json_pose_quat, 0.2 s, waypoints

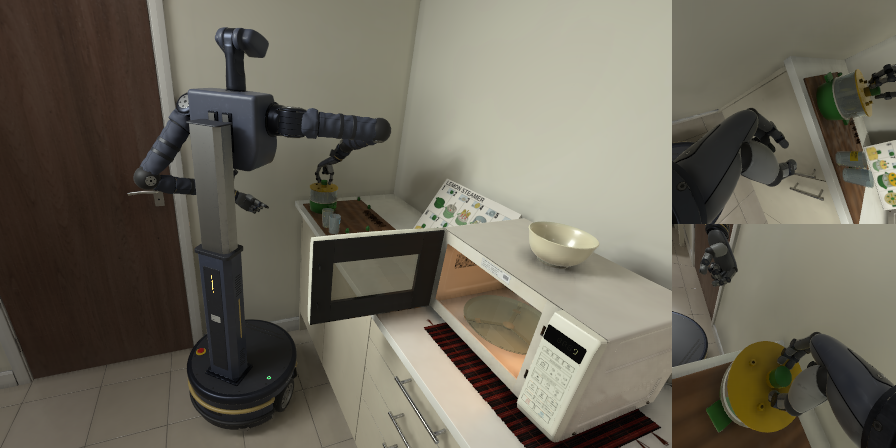R 454 -207 164, -1 -1 -100, 15 99 -1, 41, tips 15 19 124, 24 75 125, 6 74 125, -10 41 66, -21 39 60. L 240 8 62, -1 -98 -18, -84 -9 53, 10, tips 15 -30 124, 15 -64 125, 6 -44 74, -10 -40 66, -22 -39 59. Base. Camera -1109 -837 701, 86 30 -41, 36 -93 6
{"right": {"position": [0.454, -0.207, 0.164], "rotation": [0.003, -0.075, -0.997, 0.006], "gripper": 0.041, "thumb": [0.015, 0.019, 0.124], "index": [0.024, 0.075, 0.125], "middle": [0.006, 0.074, 0.125], "ring": [-0.010, 0.041, 0.066], "little": [-0.021, 0.039, 0.060]}, "left": {"position": [0.240, 0.008, 0.062], "rotation": [0.563, 0.673, -0.373, 0.302], "gripper": 0.010, "thumb": [0.015, -0.030, 0.124], "index": [0.015, -0.064, 0.125], "middle": [0.006, -0.044, 0.074], "ring": [-0.010, -0.040, 0.066], "little": [-0.022, -0.039, 0.059]}, "base": [0.000, 0.000, 0.000]}

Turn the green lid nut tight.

{"right": {"position": [0.454, -0.206, 0.165], "rotation": [0.001, 0.237, -0.972, 0.001], "gripper": 0.042, "thumb": [0.015, 0.018, 0.124], "index": [0.023, 0.075, 0.125], "ring": [-0.010, 0.041, 0.065], "little": [-0.021, 0.039, 0.058]}, "left": {"position": [0.240, 0.009, 0.062], "rotation": [0.564, 0.671, -0.376, 0.300], "gripper": 0.009, "thumb": [0.015, -0.029, 0.125], "middle": [0.006, -0.044, 0.075], "ring": [-0.010, -0.040, 0.065], "little": [-0.021, -0.038, 0.059]}}
